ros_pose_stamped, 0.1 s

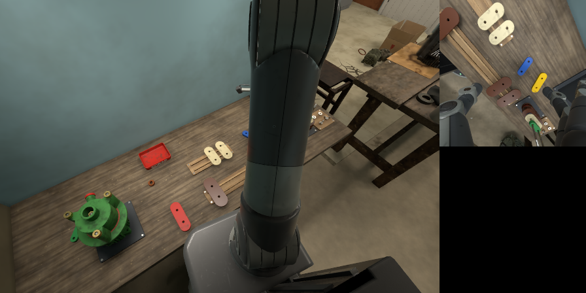R 497 -255 219, 0 -1 -100, 88 -48 1, 126, tips 0 -75 176, 30 124 158, 0 74 178, -30 124 157. Base. Head -23 55. Camera 6 129 853, 53 -22 -82, -39 -92 0
pose: {position: {x: 0.4969, y: -0.2549, z: 0.2191}, orientation: {x: 0.860, y: 0.510, z: -0.001, w: 0.004}}
gripper: {position: 0.1256}
thumb: {thumb_x: 0.0000, thumb_y: -0.0753, thumb_z: 0.1761}
index: {index_x: 0.0303, index_y: 0.1241, index_z: 0.1575}
middle: {middle_x: 0.0000, middle_y: 0.0736, middle_z: 0.1781}
ring: {ring_x: -0.0303, ring_y: 0.1244, ring_z: 0.1573}
base: {forward: 0.0000, left: 0.0000, turn_left: 0.000}
head: {pan: -0.399, tilt: 0.958}

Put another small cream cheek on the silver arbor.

pose: {position: {x: 0.5006, y: -0.1999, z: 0.1940}, orientation: {x: 0.813, y: 0.583, z: 0.003, w: 0.002}}
gripper: {position: 0.1255}
thumb: {thumb_x: 0.0000, thumb_y: -0.0751, thumb_z: 0.1764}
index: {index_x: 0.0303, index_y: 0.1249, index_z: 0.1572}
middle: {middle_x: 0.0000, middle_y: 0.0735, middle_z: 0.1782}
ring: {ring_x: -0.0303, ring_y: 0.1244, ring_z: 0.1574}
